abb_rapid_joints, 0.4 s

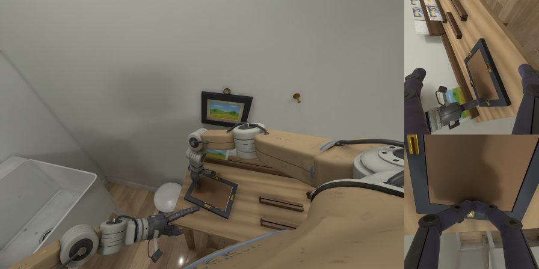R joints 58 14 -86 46 -64 -19 -13, 419 -220 36, 0 0 -100, -64 77 0, 0, tips 0 -5 144, 0 7 145. L joints 49 17 -95 83 -24 10 43, 256 -88 148, -18 -85 -49, 1 50 -87, 126, tips 0 75 146, 0 -74 147. Torso joints 686. Base. Head -31 43. Camera 83 -41 741, 62 -38 -69, -52 -85 0
T_ROB_R: MoveAbsJ [58.1,13.8,-85.9,45.5,-64.2,-18.7,-13.4], vmax, fine, tool0;
T_ROB_R: g_MoveTo 0.0;
T_ROB_R: Set_thumb [0.0,-5.4,144.3];
T_ROB_R: Set_index [0.0,6.7,145.0];
T_ROB_L: MoveAbsJ [48.9,16.8,-95.5,83.4,-24.1,9.7,43.1], vmax, fine, tool0;
T_ROB_L: g_MoveTo 126.1;
T_ROB_L: Set_thumb [0.0,74.6,146.0];
T_ROB_L: Set_index [0.0,-74.1,146.5];
Set_torso [686.3];
Set_base [0.0,0.0,0.0];
Set_head [-31.4,43.5];

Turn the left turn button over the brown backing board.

T_ROB_R: MoveAbsJ [58.6,17.8,-85.2,56.9,-67.9,-21.6,-2.7], vmax, fine, tool0;
T_ROB_R: Set_thumb [0.0,-3.7,143.4];
T_ROB_R: Set_index [0.0,0.3,142.9];
T_ROB_L: MoveAbsJ [48.7,16.9,-95.6,84.0,-23.9,9.2,43.0], vmax, fine, tool0;
Set_torso [687.3];
Set_base [0.1,0.0,0.0];
